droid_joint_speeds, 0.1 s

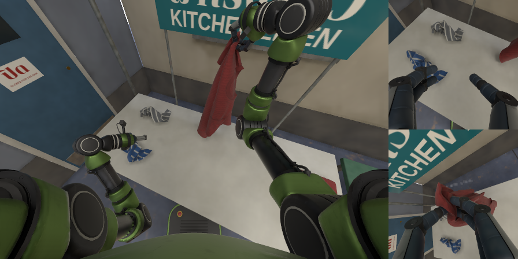R joints 2 56 122 34 -102 148, 656 -171 1477, 70 6 -71, -44 -75 -50, 0, tips 0 -13 143, 12 2 146, -12 3 145. L joints 32 -2 140 61 -113 81, 465 293 1120, 63 0 -77, -1 -100 0, 60, tips 0 40 145, 12 -38 146, -12 -38 147. Torso joints 698. Base. Head 0 55. Camera 112 -8 1693, 57 0 -82, 0 -100 0

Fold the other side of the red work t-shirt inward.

[0.02, -0.01, -0.03, 0.01, 0.02, -0.01, 1.00, 0.000, 0.000, 0.000, 0.000, 0.000, 0.000, 0.000, 0.000, 0.000, -0.03, 0.01, -0.01, -0.02, 0.01, 0.01, 0.52, 0.000, 0.000, 0.000, 0.000, 0.000, 0.000, 0.000, 0.000, 0.000, 0.000, -0.093, 0.188, -0.39, 0.00, 0.00]
